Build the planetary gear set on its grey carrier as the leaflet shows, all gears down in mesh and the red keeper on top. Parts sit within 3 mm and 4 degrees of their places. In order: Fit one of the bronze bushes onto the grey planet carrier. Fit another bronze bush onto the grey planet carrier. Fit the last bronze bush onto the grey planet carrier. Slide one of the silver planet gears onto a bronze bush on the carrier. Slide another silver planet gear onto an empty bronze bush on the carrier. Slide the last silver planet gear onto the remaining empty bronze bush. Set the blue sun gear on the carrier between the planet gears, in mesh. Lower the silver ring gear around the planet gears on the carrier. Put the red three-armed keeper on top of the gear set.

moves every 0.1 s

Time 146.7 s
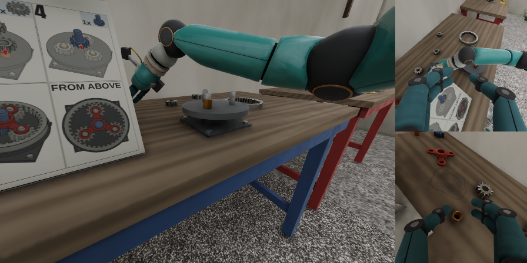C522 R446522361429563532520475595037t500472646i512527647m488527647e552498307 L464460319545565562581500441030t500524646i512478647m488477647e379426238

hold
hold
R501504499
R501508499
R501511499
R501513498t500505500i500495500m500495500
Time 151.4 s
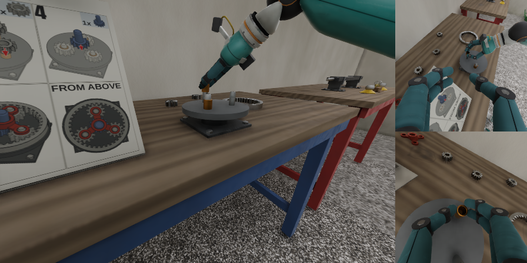C522 R506508359443565550544473586015t500484645i512514646m488517647e601495297 L464460319545565562581500441030t500524646i512478647m488477647e379426238

R500512500
R501512501
R501512501
R501512501
R501510501t500505499i500499500
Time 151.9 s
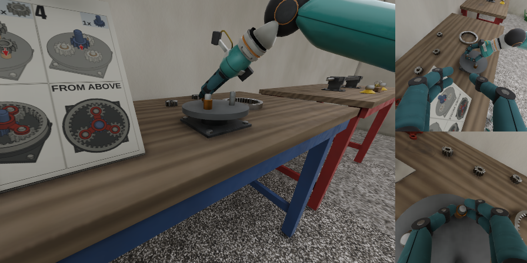C522 R506514359442565550544473586015t500483645i512514646m488516647e602498295 L464460319545565562581500441030t500524646i512478647m488477647e379426238

R501506501
hold
Rm500497499
Rt500504499i500501500m500498499
Rt500502499 L500499500
Rt500501500i500501500m500499500 L500494500
Rt500499500m500501500 L498487501
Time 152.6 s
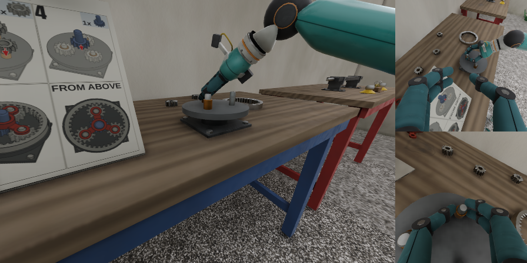C522 R506515359442564550544473586016t500482646i512515646m488516646e602499295 L464459319545565562581500441030t500524646i512478647m488477647e379426238

Rt500498500i500502500m500502500 L488479503501499501500
R500500500t500497500i500503500m500504500 L476475505t500504500i500496500m500496500
Rt500496499i500505500m500505500 L462483508501498502500i500495500
R499499500t500495499i500506500m500505500 L453495510502497503500i500496500
R499494500i500505500 L449501511502497503500
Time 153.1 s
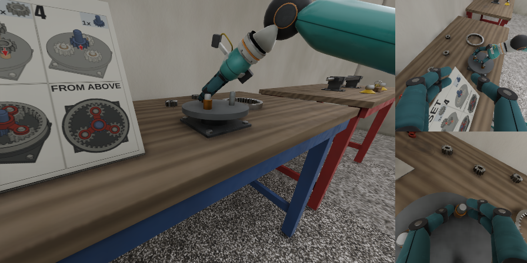C522 R506515359443565550544473585025t500477646i512519646m488521647e602499295 L449450323541565565583504444037t500527646i512474647m488474647e375428231

R501486500t500498500i500504500 L448502511502497503500e490509481
R508478500500503501500 L448504511502497503500e492508482
R518473501499507502500 L450507510502497503500
R529479502497512504500 L450512509502496503500
R538485503497515505500 L450514509502497503500
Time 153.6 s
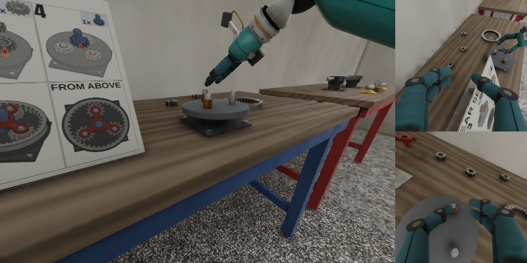C522 R513504360446564555553476581030t500475646i512523646m488523647e606494294 L421453328534564569585510449038t500528646i512473647m488473647e371434222

R543491503496517506500e526491482 L451519508502497503500
R543491504496517506500 L453521508502497503500
R542491504496517506500 L454523507501497502500
R543492504496517505500 L454527506501498502500
R542491503496517505500 L456528506502498502500
